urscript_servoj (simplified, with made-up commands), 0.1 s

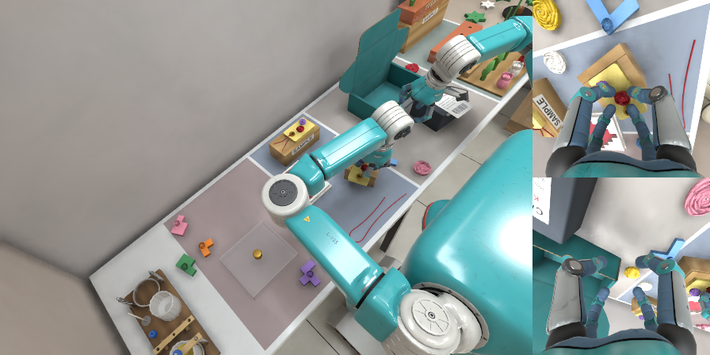R joints 75 75 -48 135 89 -93 3, 387 -251 125, 30 2 -96, 26 96 10, 56, tips 0 -35 123, 34 0 123, 0 34 123, -34 0 123. L joints 92 20 -65 106 -99 97 -46, 366 -36 84, 18 -5 -98, -84 -53 -13, 27, tips 0 20 123, 20 0 123, 0 -20 123, -20 0 123. Torso joints 365. Base. Camera 110 453 822, 48 -30 -82, -67 -74 -12
right: servoj([1.3044, 1.3096, -0.8435, 2.3571, 1.5537, -1.6274, 0.0513])
right: rq_move(142)
right: set_thumb([0.000, -0.035, 0.123])
right: set_index([0.034, 0.000, 0.123])
right: set_middle([0.000, 0.034, 0.123])
right: set_ring([-0.034, 0.000, 0.123])
left: servoj([1.6123, 0.3482, -1.1299, 1.8427, -1.7247, 1.7000, -0.8017])
left: rq_move(200)
left: set_thumb([0.000, 0.020, 0.123])
left: set_index([0.020, 0.000, 0.123])
left: set_middle([0.000, -0.020, 0.123])
left: set_ring([-0.020, 0.000, 0.123])
set_torso([0.365])
set_base([0.000, 0.000, 0.0000])

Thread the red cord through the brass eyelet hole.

right: set_middle([0.000, 0.035, 0.123])
right: set_ring([-0.035, 0.000, 0.123])
left: servoj([1.6339, 0.3546, -1.1078, 1.8368, -1.6972, 1.7162, -0.8061])
left: rq_move(201)
left: set_middle([0.000, -0.020, 0.124])
